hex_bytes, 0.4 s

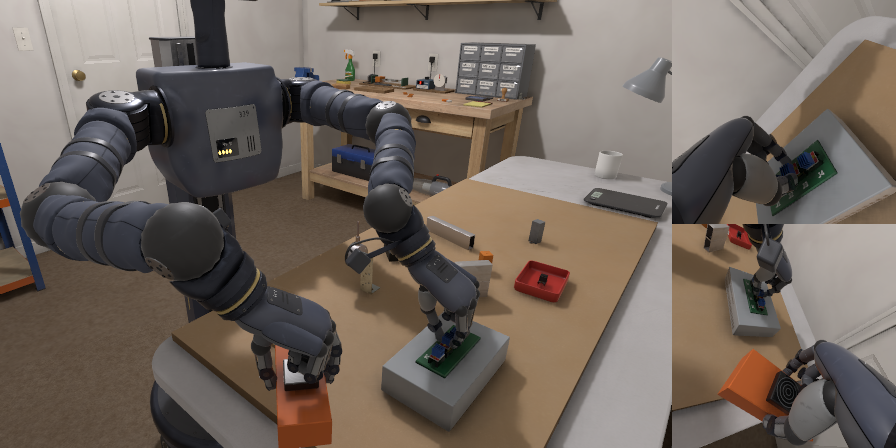R -40 381 402, 0 100 0, 99 0 15, 34, tips 16 14 124, 16 80 125, 6 45 62, -10 43 56, -22 41 51. L 175 441 552, 14 98 11, -75 3 67, 2, tips 15 -35 124, 16 -59 126, 7 -45 62, -10 -42 56, -22 -42 51. Base. Camera 1282, 0 41 91, 100 -1 0

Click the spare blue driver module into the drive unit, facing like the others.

800800800800800800CE680080080080080080080080080080080080080080080082580080B80A88D813FFF8117F97F6800800800800800800800800800800800800800800800
